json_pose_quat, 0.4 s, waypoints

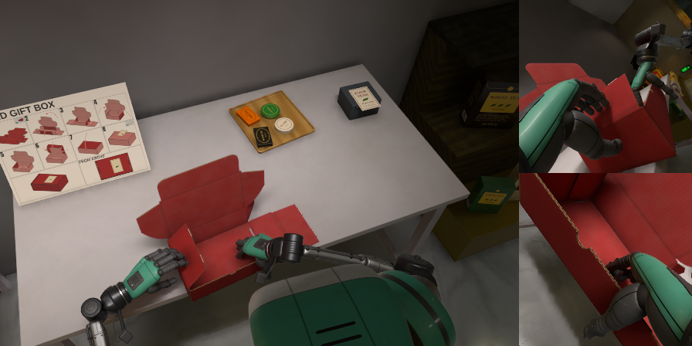R 452 -123 15, 0 1 -100, 97 26 0, 94, tips 15 -7 125, 21 102 125, 3 102 122, -12 98 122, -28 98 106. L 525 74 88, 2 -81 -59, -1 59 -81, 56, tips 15 -11 125, 21 -82 125, 4 -82 125, -12 -82 122, -27 -84 109. Base. Camera -18 216 1174, 50 -37 -78, -59 -81 1
{"right": {"position": [0.452, -0.123, 0.015], "rotation": [0.005, -0.608, -0.794, -0.005], "gripper": 0.094, "thumb": [0.015, -0.007, 0.125], "index": [0.021, 0.102, 0.125], "middle": [0.003, 0.102, 0.122], "ring": [-0.012, 0.098, 0.122], "little": [-0.028, 0.098, 0.106]}, "left": {"position": [0.525, 0.074, 0.088], "rotation": [0.006, -0.010, 0.890, -0.455], "gripper": 0.056, "thumb": [0.015, -0.011, 0.125], "index": [0.021, -0.082, 0.125], "middle": [0.004, -0.082, 0.125], "ring": [-0.012, -0.082, 0.122], "little": [-0.027, -0.084, 0.109]}, "base": [0.000, 0.000, 0.000]}

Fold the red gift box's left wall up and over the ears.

{"right": {"position": [0.449, -0.124, -0.002], "rotation": [0.032, -0.603, -0.797, 0.017], "gripper": 0.093, "thumb": [0.015, -0.005, 0.124], "index": [0.021, 0.103, 0.125], "middle": [0.004, 0.099, 0.125], "ring": [-0.013, 0.097, 0.122]}, "left": {"position": [0.528, 0.057, 0.077], "rotation": [-0.002, 0.000, 0.946, -0.323], "index": [0.021, -0.083, 0.125], "little": [-0.027, -0.083, 0.109]}}
